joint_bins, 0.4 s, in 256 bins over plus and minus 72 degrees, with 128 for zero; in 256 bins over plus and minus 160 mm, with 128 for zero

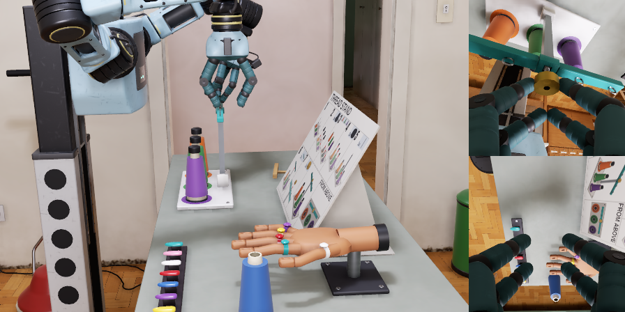R joints 29 114 -14 116 117 -96 20, 338 -419 309, 0 0 -100, 100 -2 0, 32, tips 18 -24 131, 19 24 131, -19 24 131, -19 -24 131. L joints 119 8 -105 94 -37 76 3, 312 -75 263, -39 -14 -91, 34 -94 0, 21, tips 19 18 131, 19 -19 130, -19 -7 127, -19 8 127. Torso joints 674. Base. Camera 307 -1563 510, 3 96 -27, 100 -4 -3

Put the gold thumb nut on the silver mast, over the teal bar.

128 128 128 128 128 128 128 73 128 128 128 128 128 128 128 128 128 128 128 128 128 127 126 128 128 126 127 14 128 128 128 128 129 128 128 128 128 128 128 128 128 128 128 128
